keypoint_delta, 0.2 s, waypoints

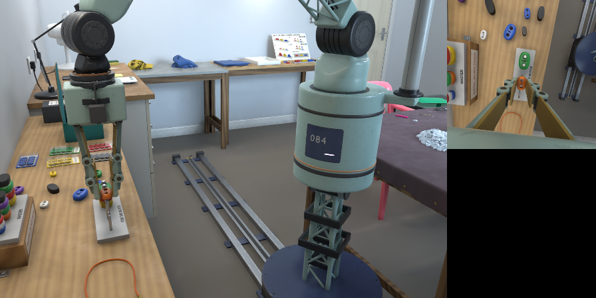R -273 392 790, 0 100 0, 94 0 35, 26. Base. Camera 485, 0 35 94, 100 0 0

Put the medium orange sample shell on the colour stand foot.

R500513500506500503491500497 B500500500
